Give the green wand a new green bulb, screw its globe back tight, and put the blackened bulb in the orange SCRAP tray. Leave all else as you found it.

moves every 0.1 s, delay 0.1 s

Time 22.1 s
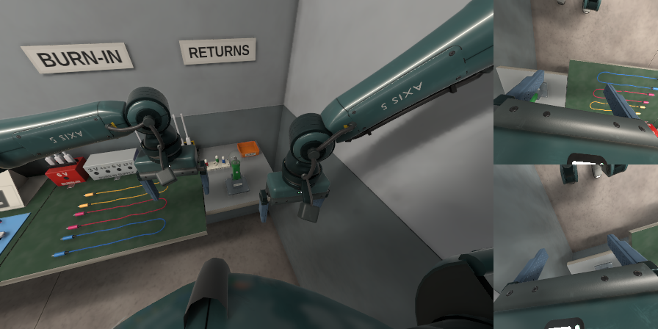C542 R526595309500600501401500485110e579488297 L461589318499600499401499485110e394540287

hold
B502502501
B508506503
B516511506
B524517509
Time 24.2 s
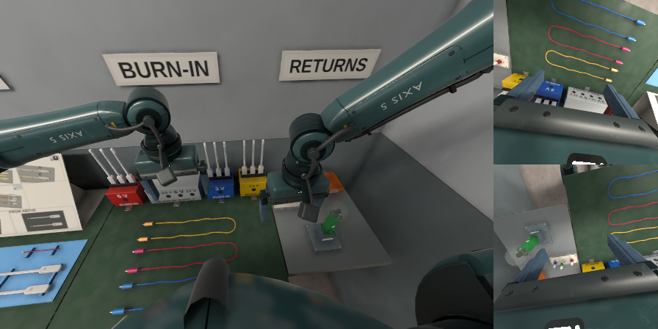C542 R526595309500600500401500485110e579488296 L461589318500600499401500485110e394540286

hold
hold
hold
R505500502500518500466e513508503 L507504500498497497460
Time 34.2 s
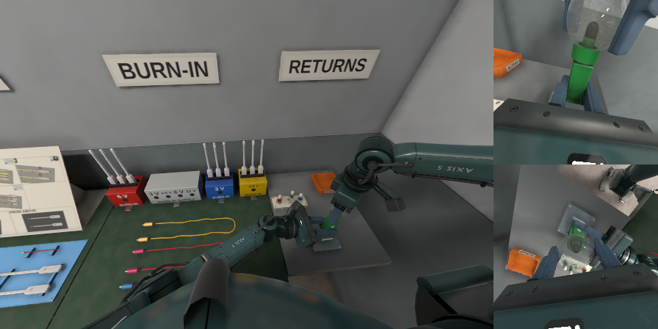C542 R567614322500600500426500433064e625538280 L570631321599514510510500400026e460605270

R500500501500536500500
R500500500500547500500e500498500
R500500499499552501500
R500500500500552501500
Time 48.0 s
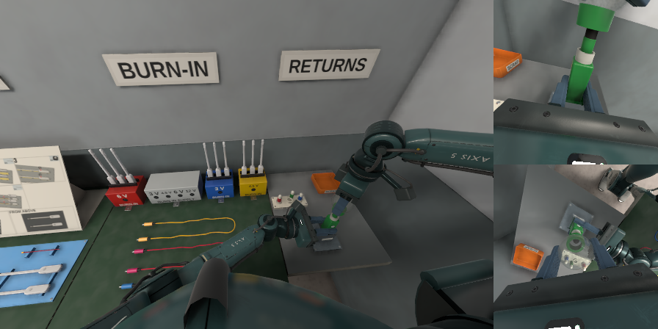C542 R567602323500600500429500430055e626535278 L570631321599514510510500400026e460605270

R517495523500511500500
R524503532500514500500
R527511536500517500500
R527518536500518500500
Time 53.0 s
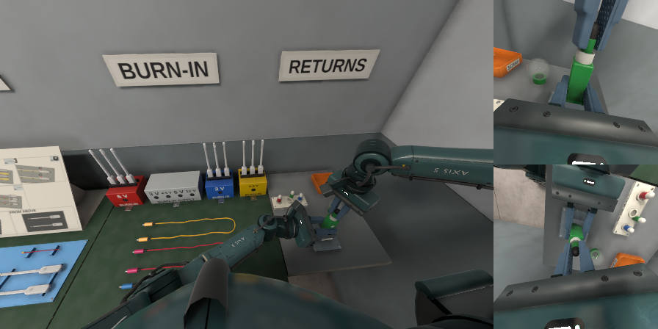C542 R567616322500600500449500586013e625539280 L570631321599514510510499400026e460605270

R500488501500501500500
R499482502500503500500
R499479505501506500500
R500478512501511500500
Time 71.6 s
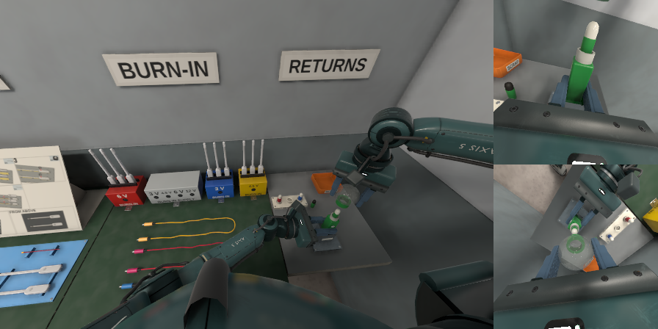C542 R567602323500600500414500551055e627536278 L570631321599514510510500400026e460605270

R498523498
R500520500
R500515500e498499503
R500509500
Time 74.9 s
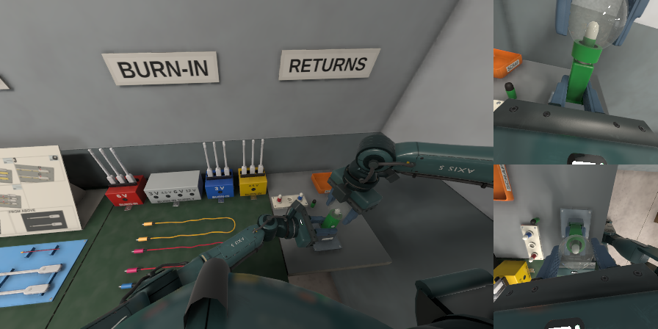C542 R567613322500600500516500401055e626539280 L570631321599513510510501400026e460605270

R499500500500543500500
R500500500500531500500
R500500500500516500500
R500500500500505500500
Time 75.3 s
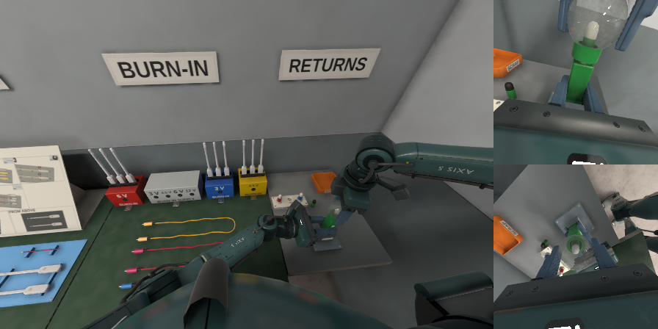C542 R567613322500600500468500405055e626540279 L570631321599513510510500400026e460605270

hold
hold
R499500500500500500510
R499500500500500500509
hold
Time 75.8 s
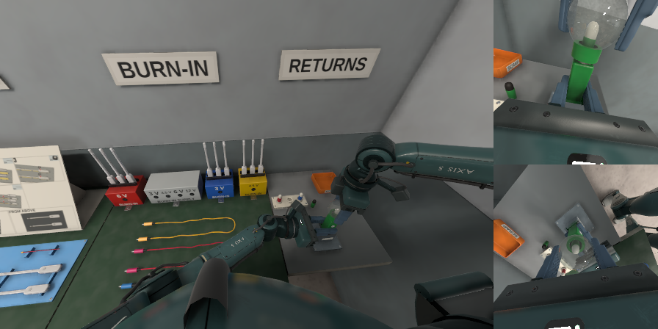C542 R567613322500600500468500405062e626540280 L570631321599514510510500400026e460605270

hold
R500500500500494500500e499496501
R500500501500483500500
R500500502500470500500
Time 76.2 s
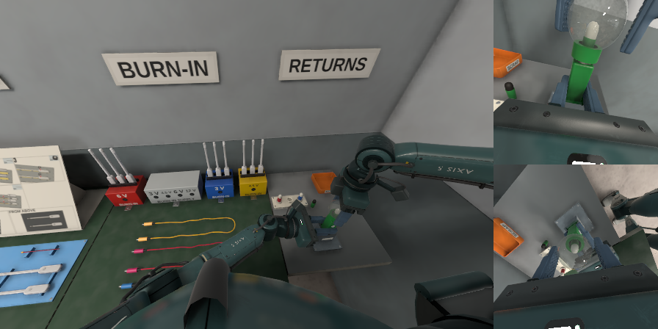C542 R567614322500600500479500402064e626539280 L570631321599514510510500400026e460605270

R501500501500457500500
R501500500501450500500
R500500499501447500500
R499500500500447500500e499497501
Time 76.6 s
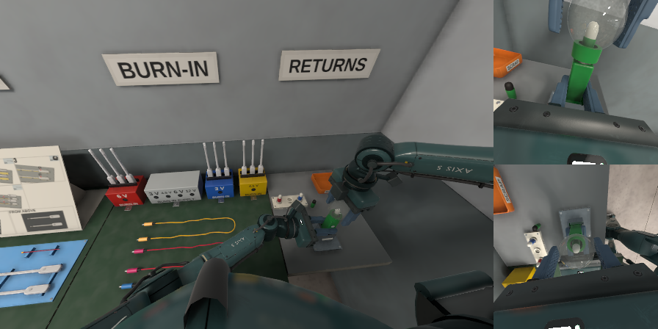C542 R567614322500600500540500408064e626540280 L570631321599514510510500400026e460605270

R500500500500447500500
R500499500500447500500
R500500500500447500500
R500500500500448500500e499498501
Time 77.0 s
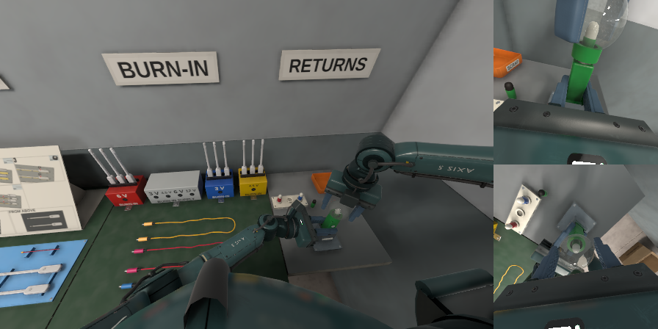C542 R567613322500600500594500465064e626539280 L570631321599514510510500400026e460605270

R500500500501447500500
R500500500501447500500
R500500500500447500500
R500500500500447500500e500497500
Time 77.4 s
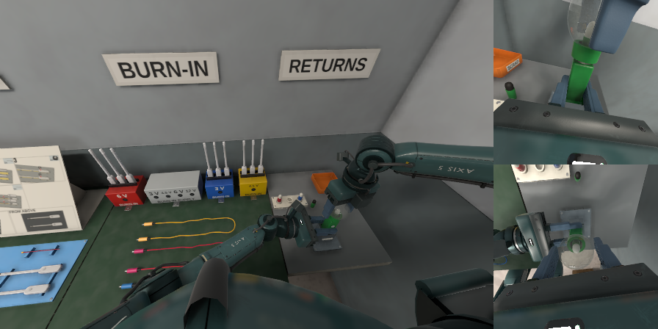C542 R567614322500600500590500544064e626539280 L570631321599514510510500400026e460605270

R500500500500447500500
R500500500500447500500
R500500500500447500500
R500500500500447500500
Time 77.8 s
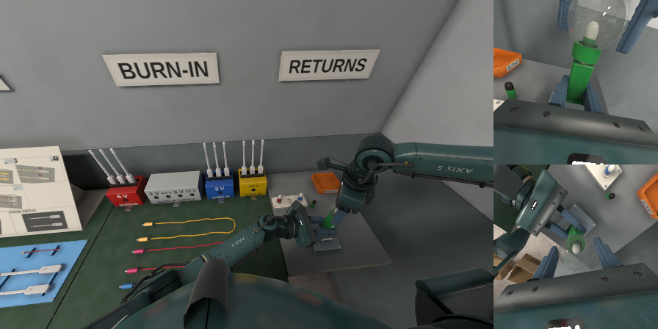C542 R567614322500600500531500595064e626539280 L570631321599514510510500400026e460605270

R500500500500447500500e500498500
R500500500500447500500
R500500500501447500500
R500500500500453500500
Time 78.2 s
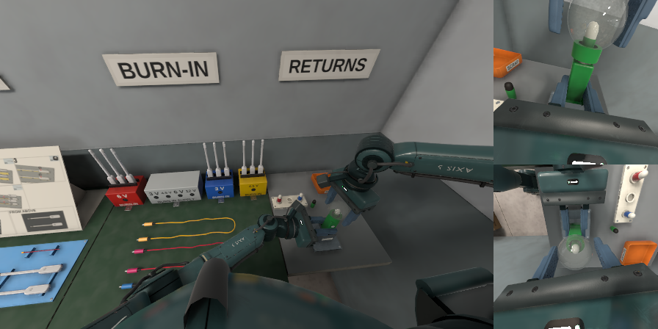C542 R567614322500600500444500583064e626539280 L570631321599514510510500400026e460605270

R500500500500464500500e500497500
R500500500500477500500
hold
hold
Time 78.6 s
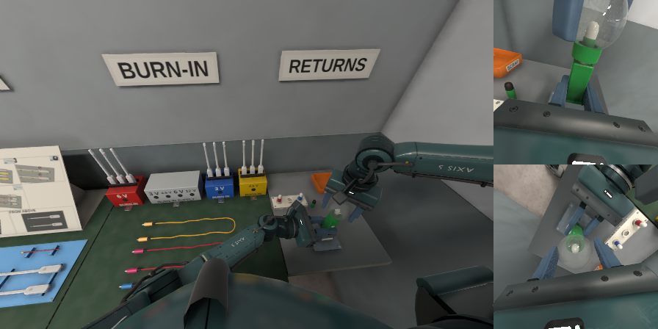C542 R567614322500600500418500557064e626538280 L570631321599514510510500400026e460605270

R500500500500500500500
R500500500500500500488
hold
hold
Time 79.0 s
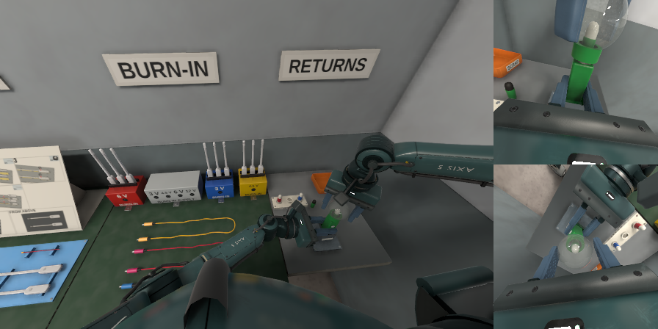C542 R567614322500600500418500557056e626538280 L570631321599514510510500400026e460605270

hold
R500500500500506500500
R500500500500517500496
R500500500500530500500
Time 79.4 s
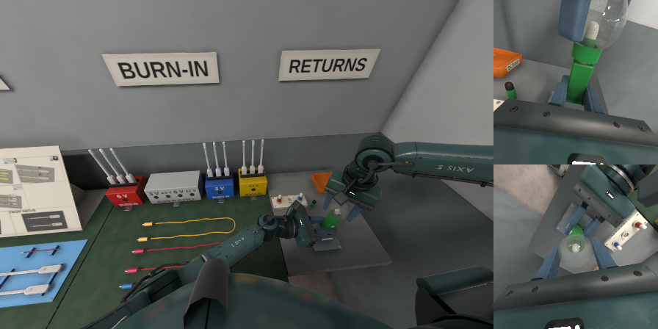C542 R567614322500600500422500563055e626538280 L570631321599514510510500400026e460605270

R500500500500543500500
R500500500500550501500
R500500500500552501500e500498499
R500500501500553500500
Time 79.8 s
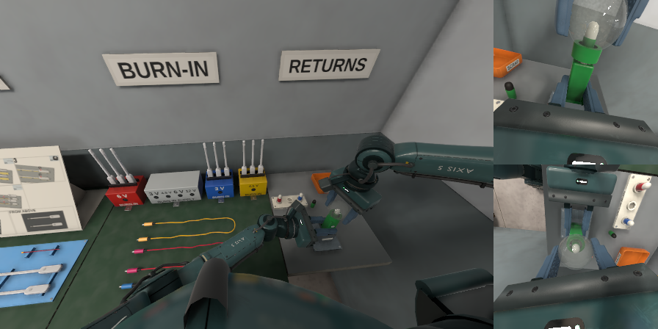C542 R567614322500600500477500597055e626538280 L570631321599514510510500400026e460604270

R499500501500553500500
R500501500500553500500
R500500500500553500500
R500500500499552500500
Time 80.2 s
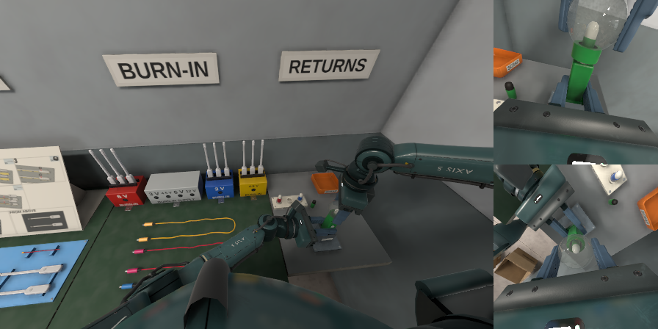C542 R567614322500600500555500584055e626539280 L570631321599514510510500400026e460605270

R500500500499552500500e499498501
R500500500500553500500
R499500500500553500500
R500500500500553501500
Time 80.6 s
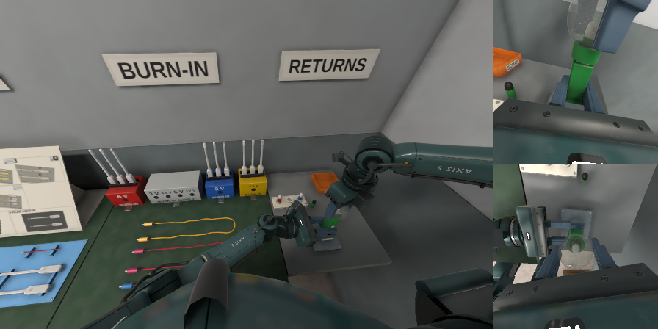C542 R567614322501600500598499519055e626539280 L570631321599514510510500400026e460605270

R500500500500553501500
R499500500499553501500e500499500
R499500500499553501500
R499500500500553500500
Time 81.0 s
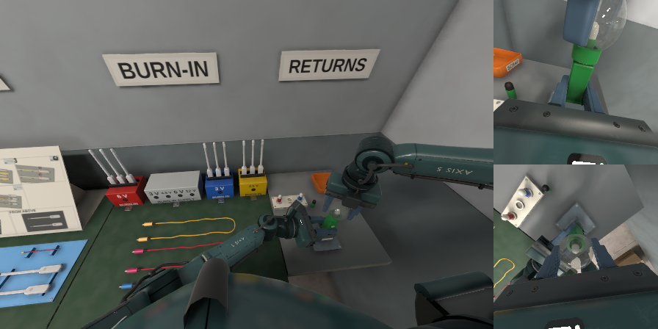C542 R567614322500600500581499442055e626539280 L570631321599514510510500400026e460605270

R500500500500552500500
R500500500500552501500e499498499
R500500500500553501500
R499500501500547500500
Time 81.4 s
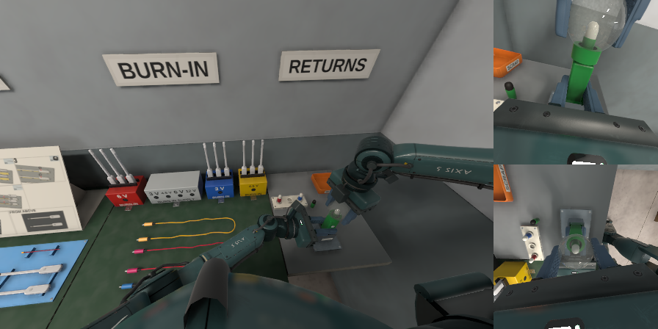C542 R567614322500600500515500401055e626539280 L570631321599514510510500400026e460605270

R500500501500537500500
R500500500500523500500
R500500500500510500500
hold
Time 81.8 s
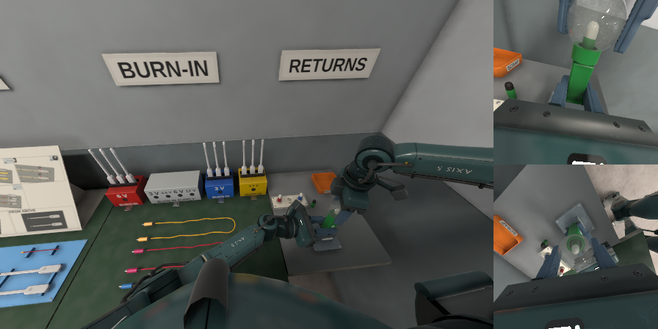C542 R567614322500600500468500405055e626540280 L570631321599514510510500400026e460605270

hold
R500500500500499500510
R500500500500499500509
R500500500500500500500
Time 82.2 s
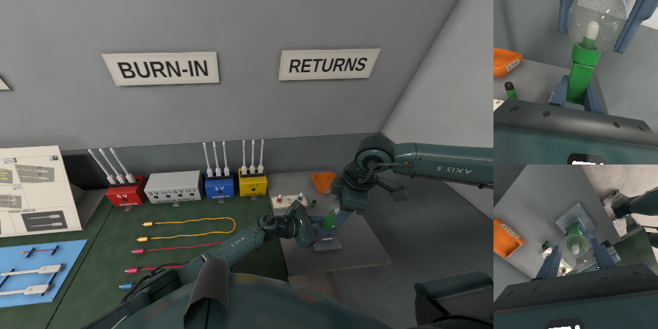C542 R567614322500600500468500405061e626540280 L570631321599514510510500400026e460605270

hold
R500500500500498500500
R500500500500489500500
R500500500500478500500
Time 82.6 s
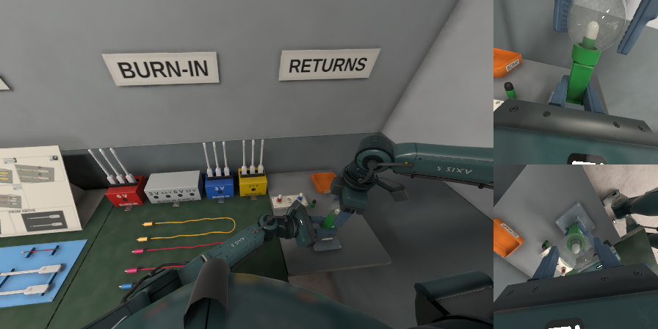C542 R567614322500600500475500403064e626540280 L570631321599514510510500400026e460605270

R500500500500465500500
R500500500501454500500e499497500
R500500500501449500500
R500500500500449500500
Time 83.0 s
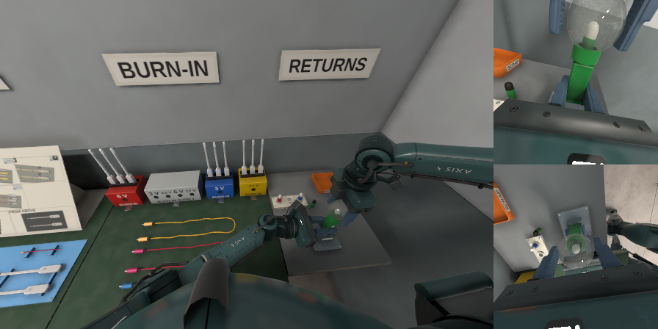C542 R567614322500600500538500407064e626539280 L570631321599514510510500400026e460605270

R500500500500449500500
R500500500500449500500
R500500500500449500500e499497501
R500500500501449500500
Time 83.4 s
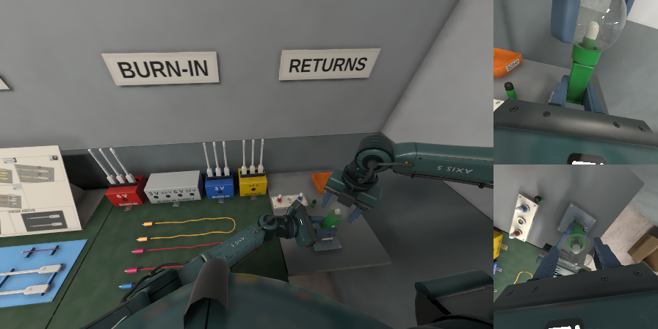C542 R567614322500600500588500452064e626539280 L570631321599514510510500400026e460605270

R500500500501449500500
R500500500500449500500
R500500500500449500500
R500500500500449500500e499497501
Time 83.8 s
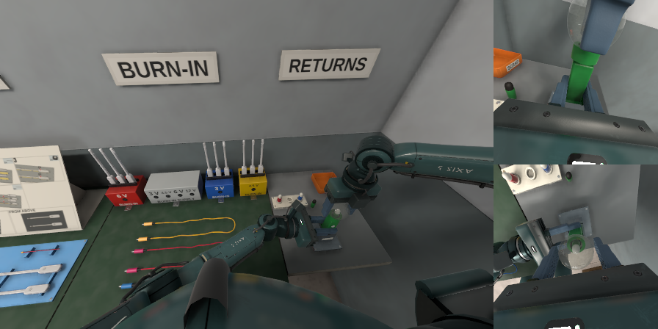C542 R567614322500600500596500527064e626539280 L570631321599514510510500400026e460605270

R500500500500449500500
R500500500501449500500
R500500500501449500500
R500500500500449500500
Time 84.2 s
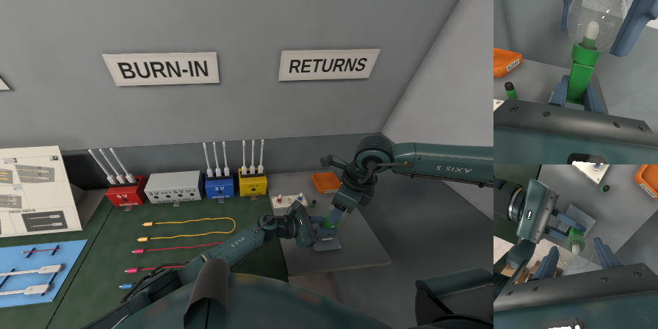C542 R567614322500600500549499587064e626539280 L570631321599514510510500400026e460605270

R500500500500449500500e500497500
R500500500500449500500
R500500500500449500500
R500500500500451500500
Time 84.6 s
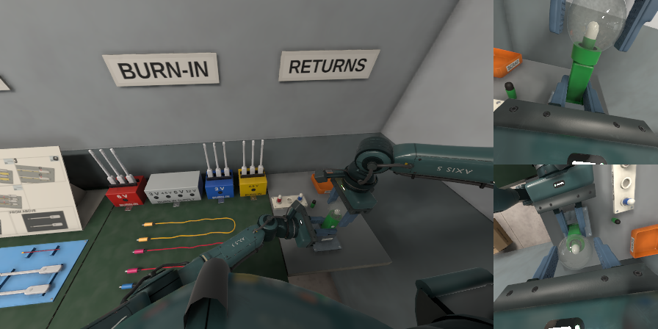C542 R567615322500600500474500597064e626539280 L570631321599514510510500400026e460605270

R500500500500459500500
R500500500500471500500
R500500500500485500500
R500500500500495500500
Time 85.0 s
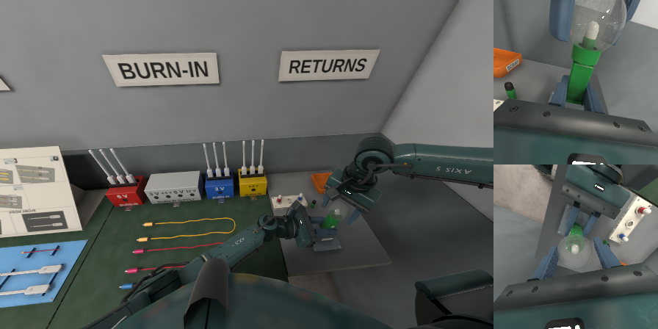C542 R567615322500600500428500570064e626539280 L570631321599514510510500400026e460605270

hold
R500500500500500500488
hold
hold
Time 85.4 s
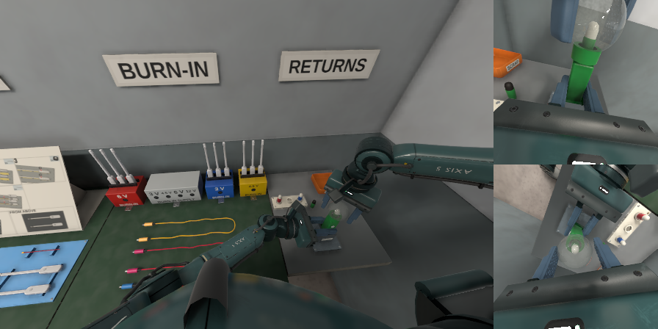C542 R567615322500600500427500568055e626539280 L570631321599514510510500400026e460605270

hold
R500500500500502500500
R500500500500511500496e501497499
R500500500500523500500
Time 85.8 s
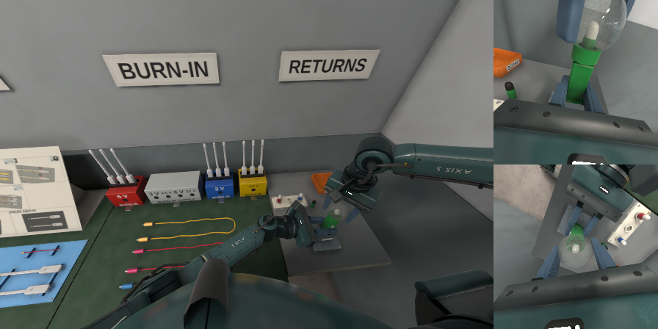C542 R567615322500600500429500571055e626539280 L570631321599514510510500400026e460605270

R500500500500536500500
R500500500500546500500
R500500500500550500500
R499500500500551500500e499498501
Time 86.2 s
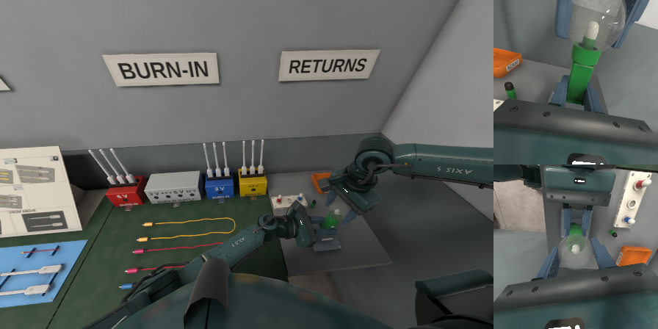C542 R567615322500600500490500599055e626539280 L570631321599514510510500400026e460605270

R499500500500550500500
R500500500500551501500
R500500500500552501500
R500500500499551500500
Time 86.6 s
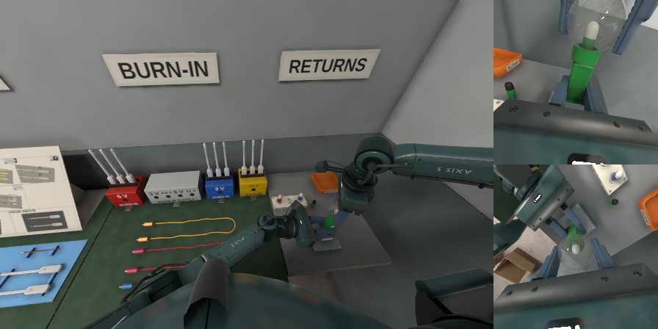C542 R567615322500600500554500584055e626539280 L570631321599514510510500400026e460605270

R499500500499551500500e500498501
R499500500500551501500
R500500500500551501500
R500500500499551501500
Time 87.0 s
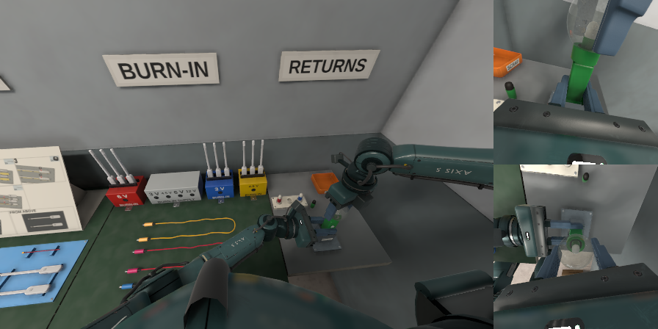C542 R567615322501600501599499512055e626540280 L570632321599514510510500400026e460605270

R499500500499551501500e498498501
R499500500500551500500
R499500500500551500500
R500500500500551501500
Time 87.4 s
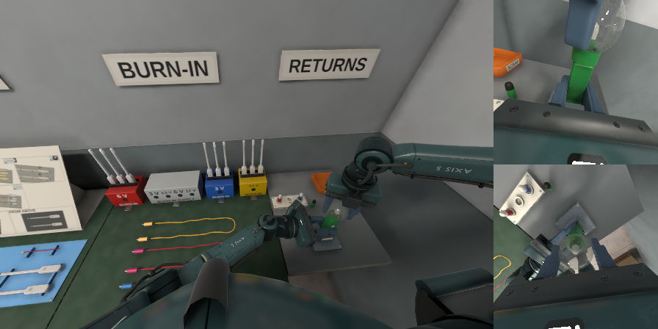C542 R567614322501600500585499447055e625539280 L570631321599514510510500400026e460605270

R500500500500551501500
R500500501500551501500
R500500501500551500500e499498501
R500500500500550500500
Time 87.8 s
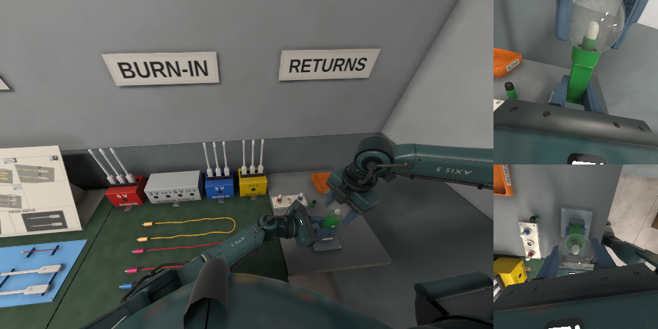C542 R567615322500600500523500403055e626539280 L570631321599514509510500400026e460604270

R500500500500541500500
R500500501500531500500
R500500501500519500500
R500500501500508500493
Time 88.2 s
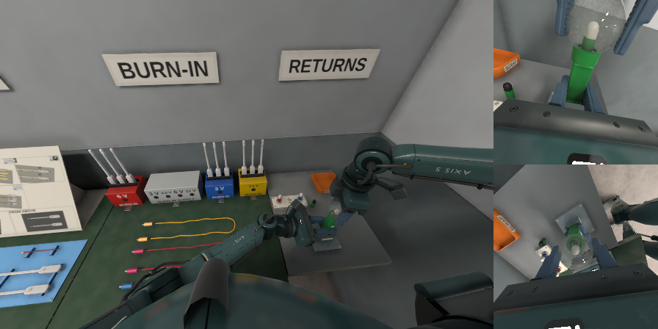C542 R567615322500600500472500404056e626540280 L570631321599514508508499400026e460604270

hold
hold
R500500500500501500505
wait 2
R500500500500507500500
R500500500500511500500
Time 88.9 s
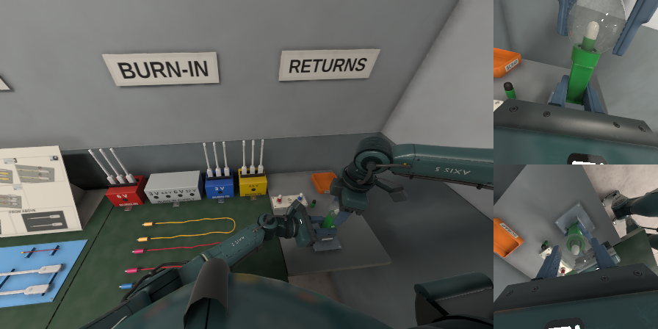C542 R567615322500600500466500406055e626540280 L570631321599514508508499400026e460604270

R500500501500509500500
hold
hold
R501500500500502500513 L500500500501498500523
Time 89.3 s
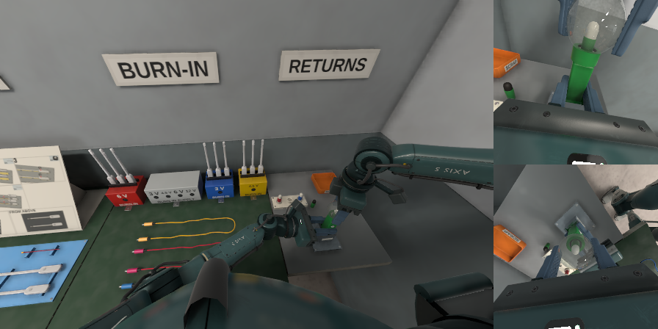C542 R567615322500600499461500408055e626540280 L570631321599514508508499400026e460604270

hold
R500500500
hold
hold
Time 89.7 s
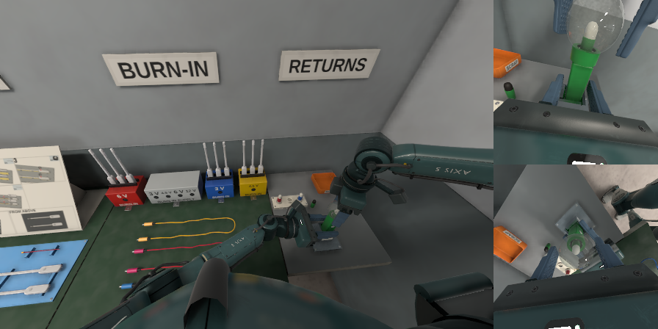C542 R567615322500600500459500409068e626540280 L570631321599514509509500400049e460605270

hold
R500499500 L499500501
R500492500 L493499500
R500482500501499500500 L485497499
R500470500501498500500 L473495498
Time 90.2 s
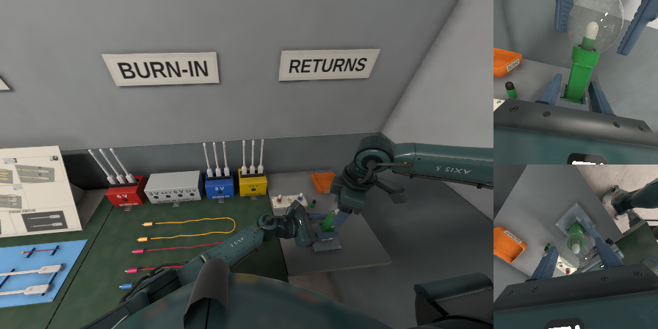C542 R567612322500600500459500409068e626539279 L568631321599514509510500400049e456606270

R500463501500497500500 L463492497
R500468507 L461488496
R500478516499498500460 L465484497
R500491531499497500500 L475485498
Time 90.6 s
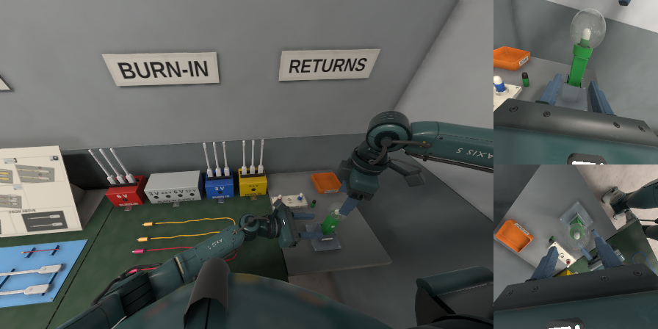C542 R567598324500600500462500407068e626537279 L553627320599514510510500400049e438607270

R500502543500497500500e485490525 L485490499
R501509549500497500500e482492528 L493495499
R501515547501497500500 L498498500
R500528538501497500500
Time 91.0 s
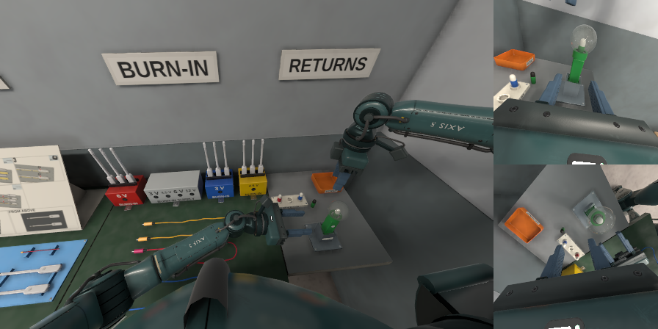C542 R567600345500600499467499405031e618534291 L547622319599514509509500400049e432606270

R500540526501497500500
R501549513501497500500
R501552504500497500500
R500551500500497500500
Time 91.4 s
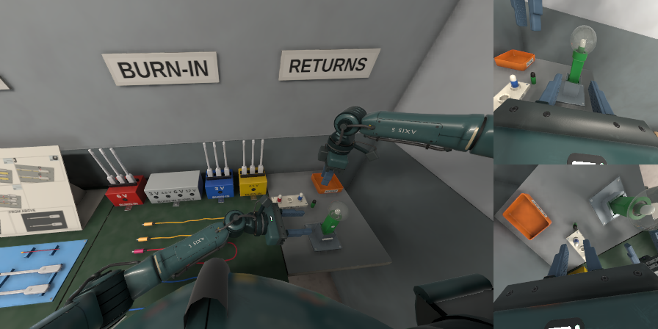C542 R568620352500600499472499404028e613541298 L547623319599514509509500400049e432606270

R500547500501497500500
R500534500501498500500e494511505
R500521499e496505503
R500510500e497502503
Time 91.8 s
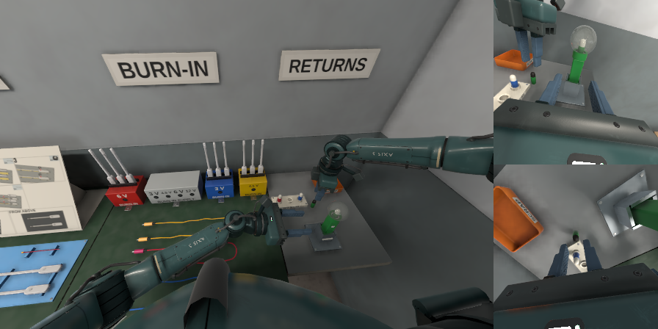C542 R568636352500600500475500403028e610547301 L547623319599514509509500400049e433606269

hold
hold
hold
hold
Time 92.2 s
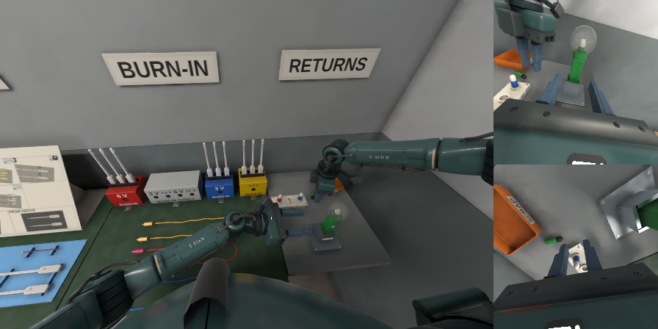C542 R568636352500600500475500403028e610546301 L547622319599514509509500400049e432606270

hold
R501501503500487500500
R502502507500474500500
R502502509500469500500
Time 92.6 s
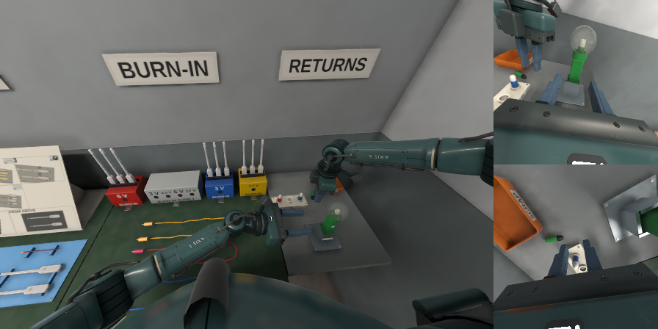C542 R568637354500600500494500400028e609547302 L547623319599514509509500400049e432606270

R502502509500469500500
R503502508501469500500
R503502508501469500500
R502501509500469500500
